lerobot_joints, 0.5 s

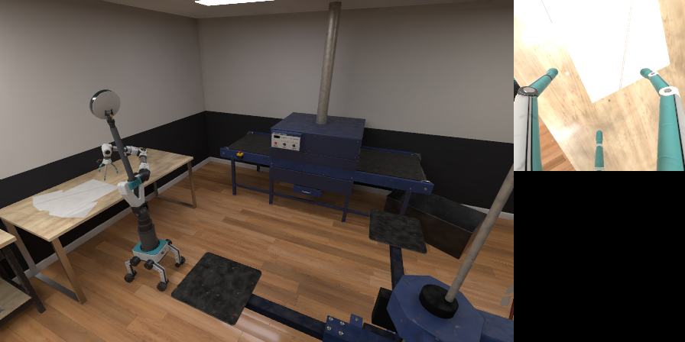R joints 121 54 -82 107 -83 102 -65, 525 -198 1083, 30 0 -95, 47 -87 15, 175, tips 0 -97 199, 83 48 200, -84 48 200. Torso joints 247. Base. Camera -1615 1615 2251, 23 -87 -44, -97 -26 0
{"j1.pos": 121.1, "j2.pos": 53.7, "j3.pos": -81.6, "j4.pos": 107.1, "j5.pos": -83.0, "j6.pos": 101.9, "j7.pos": -65.1, "grip.pos": 100, "thumb_x.pos": 0.0, "thumb_y.pos": -96.6, "thumb_z.pos": 199.4, "index_x.pos": 83.0, "index_y.pos": 47.8, "index_z.pos": 199.5, "middle_x.pos": -83.5, "middle_y.pos": 48.3, "middle_z.pos": 199.8, "t1.pos": 247.2, "forward.pos": 0.0, "left.pos": 0.0, "turn_left.pos": 0.0}

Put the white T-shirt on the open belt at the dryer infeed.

{"j1.pos": 115.2, "j2.pos": 39.0, "j3.pos": -85.1, "j4.pos": 91.9, "j5.pos": -89.7, "j6.pos": 92.7, "j7.pos": -73.6, "grip.pos": 100, "thumb_x.pos": 0.0, "thumb_y.pos": -96.8, "thumb_z.pos": 199.3, "index_x.pos": 83.2, "index_y.pos": 48.0, "index_z.pos": 199.4, "middle_x.pos": -83.2, "middle_y.pos": 47.9, "middle_z.pos": 199.8, "t1.pos": 247.4, "forward.pos": 0.2, "left.pos": -0.1, "turn_left.pos": 0.0}
